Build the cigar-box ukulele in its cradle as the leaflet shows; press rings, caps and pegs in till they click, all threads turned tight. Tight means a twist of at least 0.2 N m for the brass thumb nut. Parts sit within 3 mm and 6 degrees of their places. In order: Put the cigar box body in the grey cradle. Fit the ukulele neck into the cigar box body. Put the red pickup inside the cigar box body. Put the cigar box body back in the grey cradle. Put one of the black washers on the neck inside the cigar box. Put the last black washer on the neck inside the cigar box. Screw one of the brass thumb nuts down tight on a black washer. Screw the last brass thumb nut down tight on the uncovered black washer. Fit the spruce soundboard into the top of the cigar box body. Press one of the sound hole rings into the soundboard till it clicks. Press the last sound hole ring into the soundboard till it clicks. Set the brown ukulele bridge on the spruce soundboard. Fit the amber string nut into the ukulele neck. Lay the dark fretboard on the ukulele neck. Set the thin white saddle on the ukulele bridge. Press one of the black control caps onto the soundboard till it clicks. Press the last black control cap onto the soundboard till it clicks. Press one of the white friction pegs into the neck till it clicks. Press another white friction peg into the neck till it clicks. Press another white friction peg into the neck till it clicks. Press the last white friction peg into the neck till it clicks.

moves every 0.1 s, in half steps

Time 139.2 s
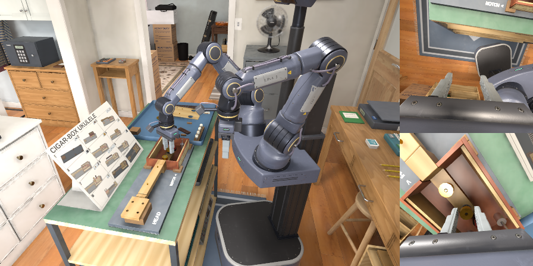C531 R462672508500600500423500564034e508569550 L521621431500600500517500599058e592548453

R499504502500380500500
R499504502500378500500
R496502502500380500500
R497502500500382500500
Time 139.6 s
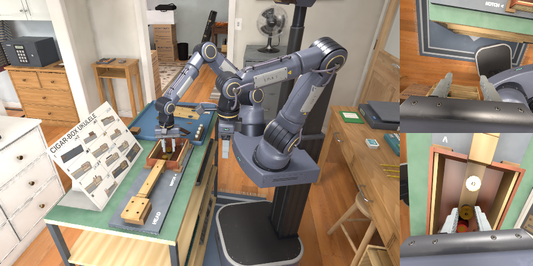C531 R462672508500600500402500482034e504571557 L521621431500600500517500599058e592548453

R497504500500382500500
R499504502500380500500
R496504502500380500500
R497504500500378500500
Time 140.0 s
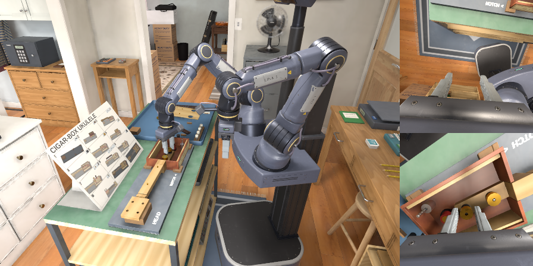C531 R462672508500600500451500413034e499574564 L521621431500600500517500599058e592548453

R497504500500386500486
R499502502500428500500
R498504503498474499500
R497504500
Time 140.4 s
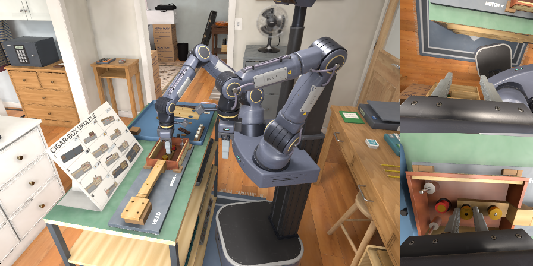C531 R462672508500600499492499400026e497577567 L521621431500600500517500599058e592548453

hold
hold
R497504500500548500490
R497504500501598498500
R497504500501620498500
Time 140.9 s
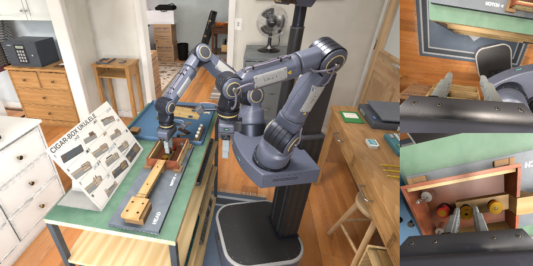C531 R462672508500600500459500409025e498575565 L521621431500600500517500599058e592548453

R496504502500620500500
R496504502500622500500
R496504502500622500500
R496504502500620500500e535472451
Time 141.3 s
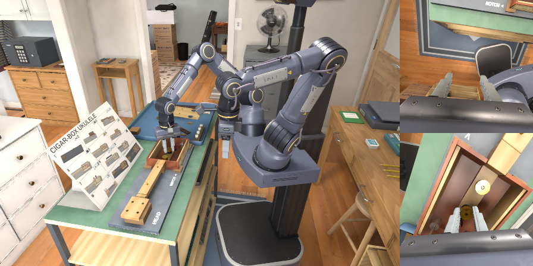C531 R462672508500600499404500473025e502572559 L521621431500600500517500599058e592548453

R496504502501620498500
R499504502501620498500
R499504502500620500500
R499504502500620500500
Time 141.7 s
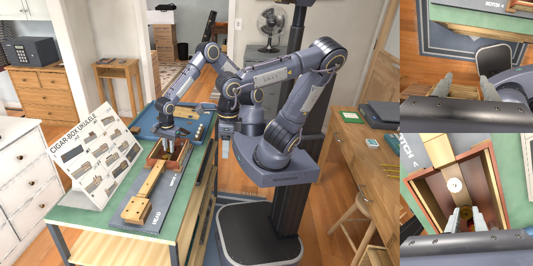C531 R462672508500600500417500556025e507569551 L521621431500600500517500599058e592548453

R499504502501620498500
R499504502501622498500
R499504502500622500500
R497504500500620500500
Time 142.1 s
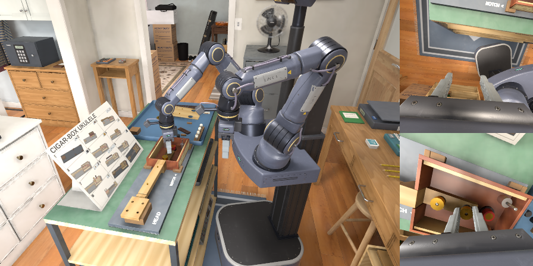C531 R462672508500600500501500600025e513568542 L521621431500600500517500599058e592548453

R497504500500620500500
R497504500500620500500
R497504500500620500500
R497504500500618500500
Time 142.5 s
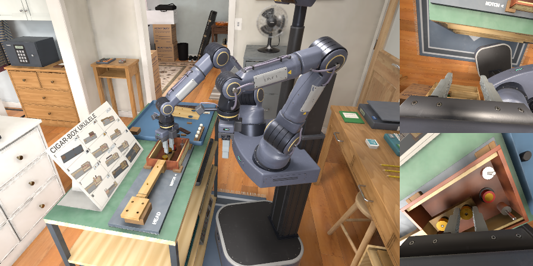C531 R462672508500600500570500571025e516568536 L521621431500600500517500599058e592548453

R497504500500620500500
R497504500500620500500
R496504502500622500500
R496504502500620500500
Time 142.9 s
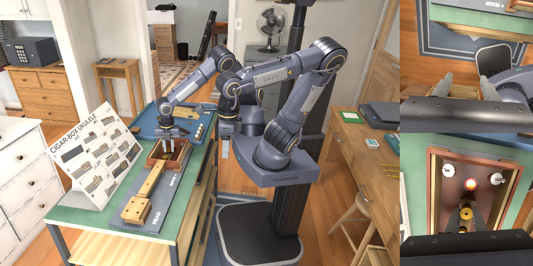C531 R462672508500600500600500493024e520570527 L521621431500600500517500599058e592548453

R498504503500622500500e544512445
R498504503500620500500
R499504502500612500510
R497504500500572500500
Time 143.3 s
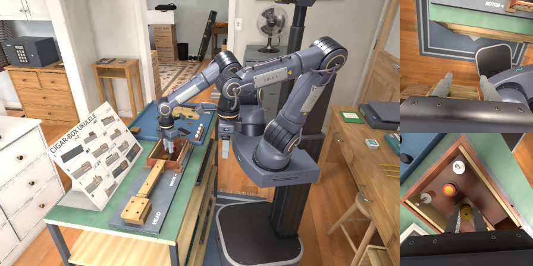C531 R462672508500600500554500416024e526575518 L521621431500600500517500599058e592548453

R497504500500530500500
hold
R498504503500492500500
R498504503500450500500
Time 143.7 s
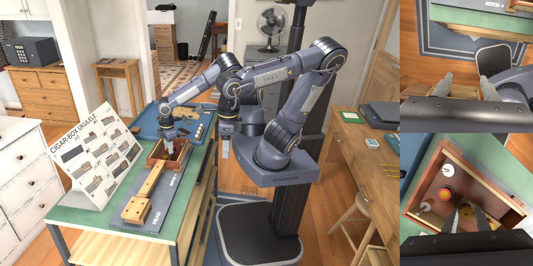C531 R462672508500600500551500414034e526575518 L521621431500600500517500599058e592548453

R496504502500406500500
R496504502500384500500
R497502500500382500500
R497502500500380500500
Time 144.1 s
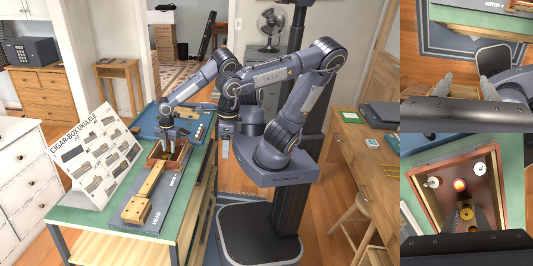C531 R462672508500600500596500472034e522571525 L521621431500600500517500599058e592548453

R499504502500378500500
R496504502500378500500
R496502502500382500500
R497502500498380499500
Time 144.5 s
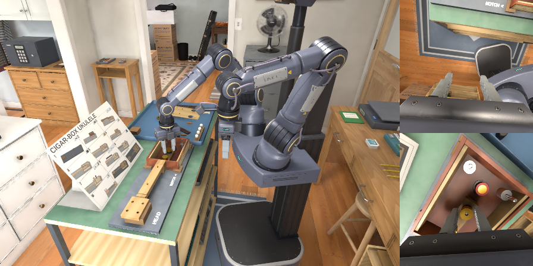C531 R462672508499600500583500556034e517569534 L521621431500600500517500599058e592548453

R499504502498378499500
R497504500500380500500e498490523
R497504500500378500500
R497502500500378500500
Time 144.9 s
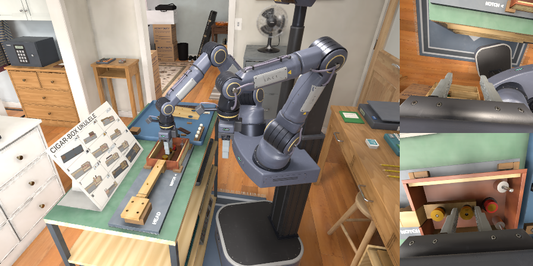C531 R462672507500600500511500599034e512568542 L521621431500600500517500599058e592548453

R498502503500378500500
R498504503500378500500
R497504500500380500500
R497502500500380500500
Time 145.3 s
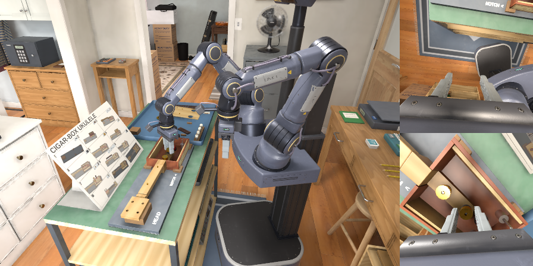C531 R462672508500600500430500571034e508569550 L521621431500600500517500599058e592548453

R497502500500380500500
R498504503500382500500
R496504502500380500500
R497504500500380500500
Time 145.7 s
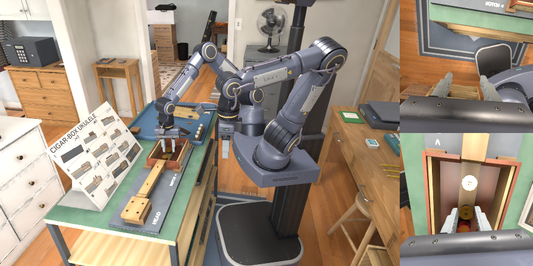C531 R462672508500600500400500492034e503571557 L521621431500600500517500599058e592548453

R497504500500382500500
R499504502500380500500
R499504502500378500500
R499502502498378499500
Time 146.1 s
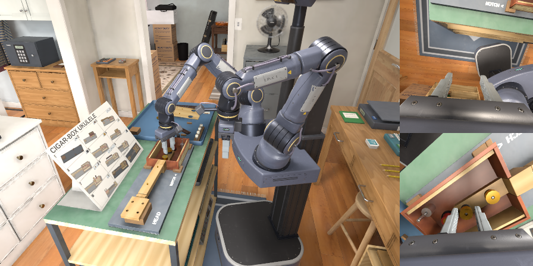C531 R462672508500600500442500419034e499575564 L521621431500600500517500599058e592548453

R497502500498388499485
R496504502500428500500
R497504500500472500500
hold
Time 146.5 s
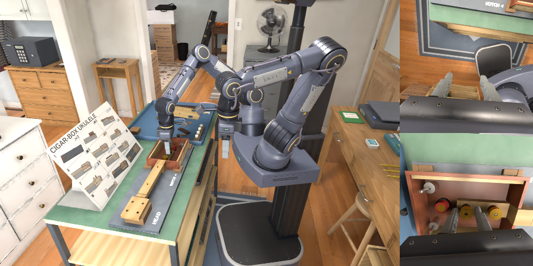C531 R462672508500600500493500400032e496577567 L521621431500600500517500599058e592548453

hold
hold
hold
hold
R497504500500548500490
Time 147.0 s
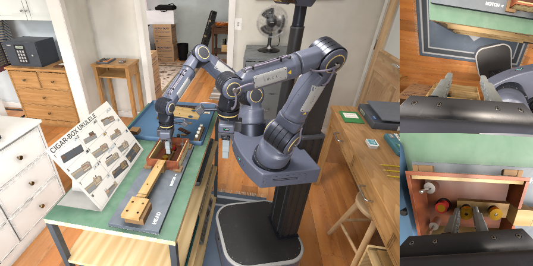C531 R462672508500600500480500402025e497577566 L521621431500600500517500599058e592548453

R497504500500598500500
R497504500500618500500
R497504500500620500500
R497504500500620500500
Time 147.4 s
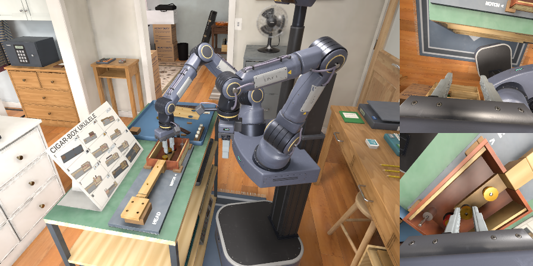C531 R462672508500600500418500443024e500574562 L521621431500600500517500599058e592548453

R497504500500622500500e535472454
R497504500500620500500
R497504500500618500500
R497504500500620500500
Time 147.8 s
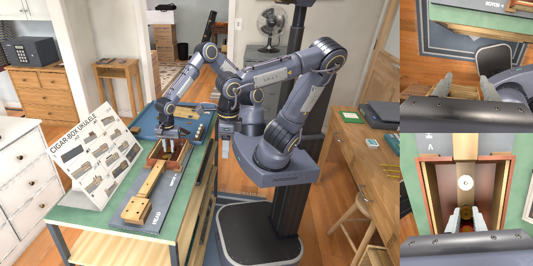C531 R462672508500600500403500526024e504571555 L521621431500600500517500599058e592548453

R496504502500622500500
R496504502498622499500
R496504502500620500500
R496504502500622500500
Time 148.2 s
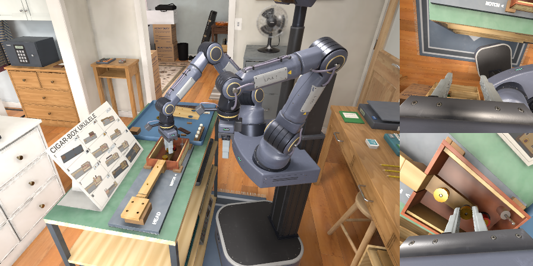C531 R462672508500600500458500591024e509569548 L521621431500600500517500599058e592548453

R496504502500622500500
R496504502500620500500
R496504502500620500500
R496504502500620500500
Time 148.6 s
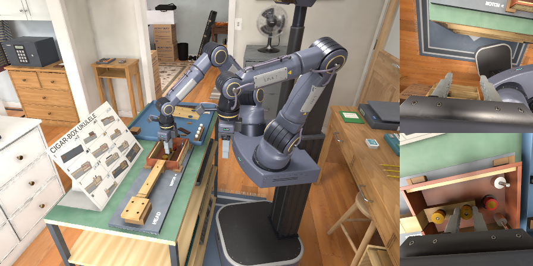C531 R462672508500600500543500590024e513568540 L521621431500600500517500599058e592548453

R496504502498622499500e542496444
R499504502498618499500
R499504502500620500500
R499504502501622498500
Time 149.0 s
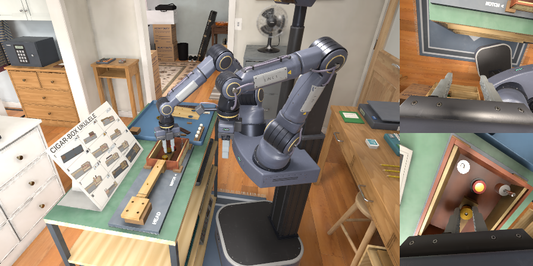C531 R462672508500600499597500525024e519569531 L521621431500600500517500599058e592548453

R499504502501620498500
R499504502501622498500
R499504502501618498500
R498504503501620498500
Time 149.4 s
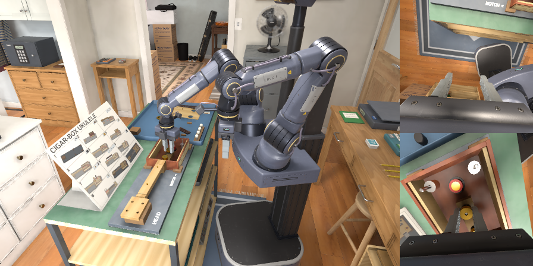C531 R462672508500600500582500442024e523573523 L521621431500600500517500599058e592548453

R498504503500612500510
R496504502500572500500
R497504500500528500500
hold
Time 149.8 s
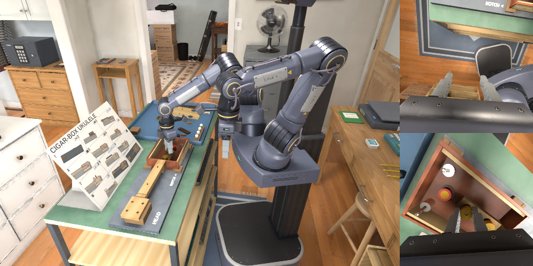C531 R462672508499600500549500413030e526575518 L521621431500600500517500599058e592548453

hold
hold
R498504503501490498500
R498504503501450498500
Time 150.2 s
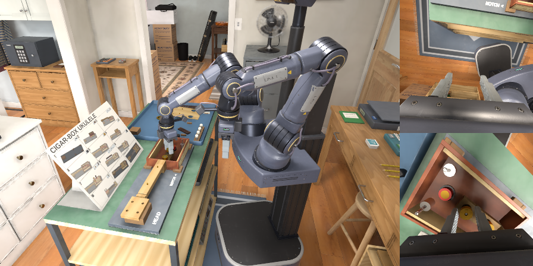C531 R462672508500600500554500416034e525575518 L521621431500600500517500599058e592548453

R497504500498408499500
R497502500498384499500
R496502502500380500500
R496502502500378500500
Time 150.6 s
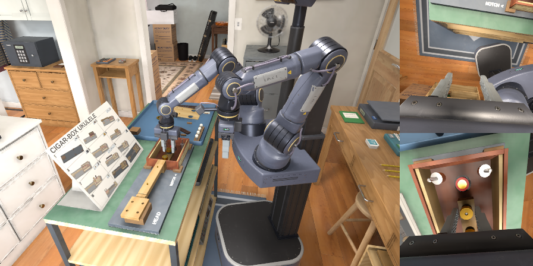C531 R462672508500600500598500482034e521571525 L521621431500600500517500599058e592548453

R499504502500380500500
R499504502498378499500
R497504500498378499500
R496502502500378500500
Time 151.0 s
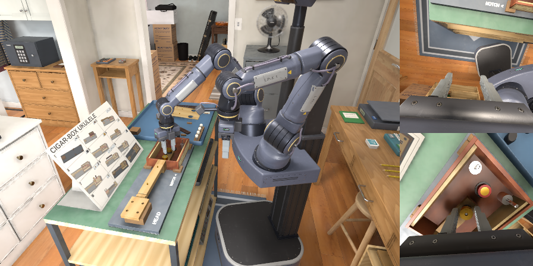C531 R462672508500600500576500566034e517569534 L521621431500600500517500599058e592548453

R497502500500380500500
R497504500500382500500
R497504500498378499500
R499504502498380499500e497492525
